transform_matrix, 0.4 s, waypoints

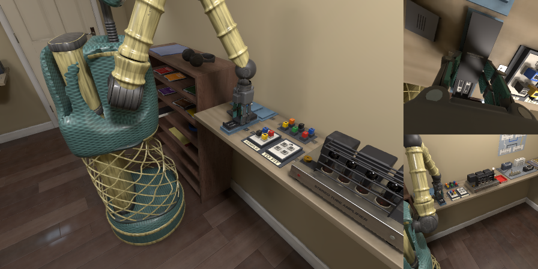R 565 -286 41, 0 1 -100, 33 -94 0, 47. Base. Camera 176 -1065 548, 20 79 -58, 97 -26 -2
matrix: 0.943 0.332 0.004 0.565 0.332 -0.943 0.007 -0.286 0.006 -0.005 -1.000 0.041; gripper: 0.047
base: 0.000 0.000 0.000

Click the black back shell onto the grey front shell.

matrix: 0.943 0.333 0.004 0.564 0.333 -0.943 0.005 -0.286 0.005 -0.003 -1.000 0.040; gripper: 0.035
